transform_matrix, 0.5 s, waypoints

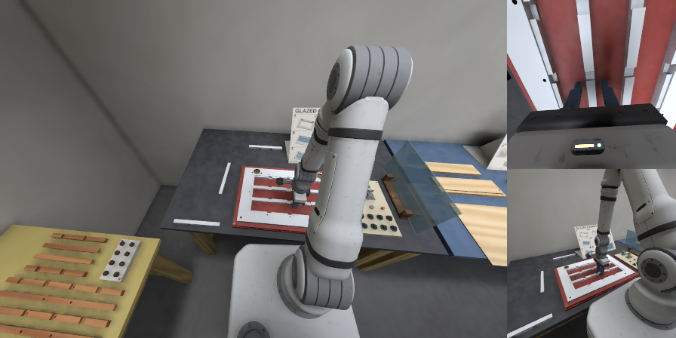R 385 -28 29, 0 0 -100, 100 -6 0, 36. Base. Camera 0 152 738, 63 2 -78, 3 -100 0
matrix: 0.064 0.998 0.000 0.385 0.998 -0.064 0.002 -0.028 0.002 0.000 -1.000 0.029; gripper: 0.036
base: 0.000 0.000 0.000

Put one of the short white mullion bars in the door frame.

matrix: 0.064 0.998 0.002 0.446 0.998 -0.064 0.002 0.005 0.002 0.002 -1.000 0.052
